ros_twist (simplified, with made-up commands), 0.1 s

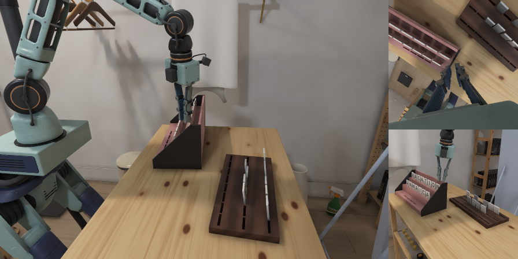R 492 103 216, -2 15 -99, 76 -65 -11, 15. Base. Camera 647 -647 482, -15 91 -38, 99 15 -3

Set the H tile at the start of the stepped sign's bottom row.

twist: {linear: {x: 0.108, y: -0.082, z: -0.040}, angular: {x: -0.12, y: 0.19, z: -1.66}}
gripper: {position: 0.015}
cmd_vel: {linear: {x: 0.000, y: 0.000}, angular: {z: 0.00}}
